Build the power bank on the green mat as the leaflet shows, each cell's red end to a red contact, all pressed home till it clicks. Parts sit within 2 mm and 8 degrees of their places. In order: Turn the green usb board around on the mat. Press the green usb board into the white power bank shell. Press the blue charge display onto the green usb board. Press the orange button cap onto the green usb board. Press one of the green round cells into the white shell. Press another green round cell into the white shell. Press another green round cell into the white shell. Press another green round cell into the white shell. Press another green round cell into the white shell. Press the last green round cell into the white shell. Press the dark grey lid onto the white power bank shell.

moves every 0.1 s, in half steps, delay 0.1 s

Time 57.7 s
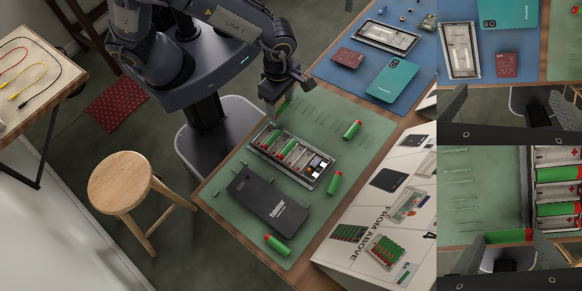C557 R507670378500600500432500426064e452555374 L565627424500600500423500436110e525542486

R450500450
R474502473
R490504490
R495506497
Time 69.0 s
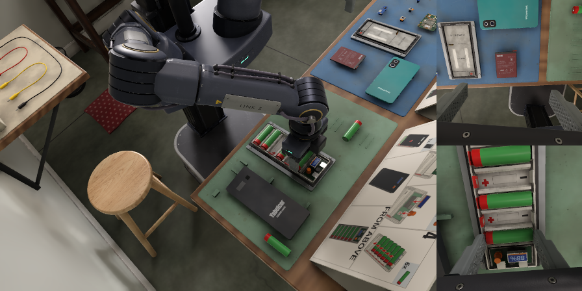C557 R519677344500600500568500574064e448586344 L565628424500600500423500436110e525542486

R498500502498500498512
hold
R498500500500500500500
hold
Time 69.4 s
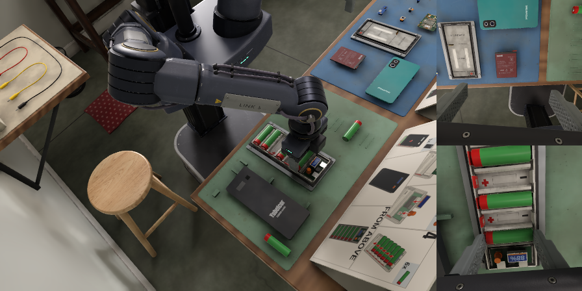C557 R519677344500600500568500574069e448585344 L565627424500600500423500436110e525542486

hold
R498498502
hold
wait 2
R498488500
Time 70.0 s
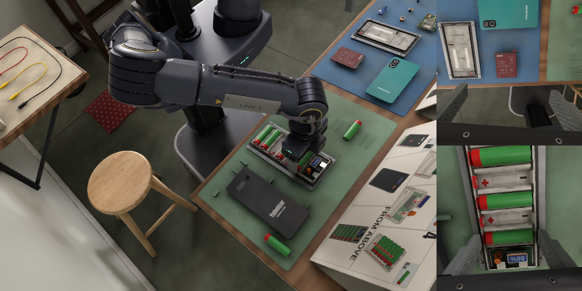C557 R519677344500600500568500574076e448585344 L565627424500600500423500436110e525542486

R500478502
R508470507
R517468513e510496506
R545478529500502500500e538510512
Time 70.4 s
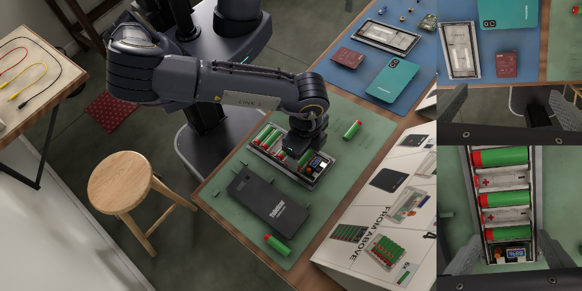C557 R520673345500600500568500574076e448584345 L565627424500600500423500436110e525542486

R573490545
R595498557500502500500
R599498560
R595500559500504500500
